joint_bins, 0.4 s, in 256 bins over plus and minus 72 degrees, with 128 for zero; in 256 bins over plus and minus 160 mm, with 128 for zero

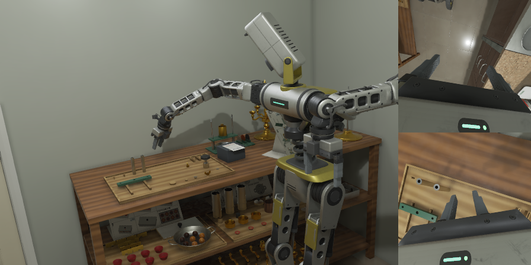R joints 99 79 -120 74 -110 55 66, 438 -651 140, 24 -41 -88, -87 -50 0, 36. L joints 33 114 -30 118 110 -85 15, 286 443 299, 0 0 -100, 0 100 0, 110. Torso joints 486. Base. Camera 1033 1273 774, -39 -88 -28, -90 42 -9

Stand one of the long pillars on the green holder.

128 129 128 129 128 128 128 84 129 129 127 128 128 128 128 255 128 195 128 128
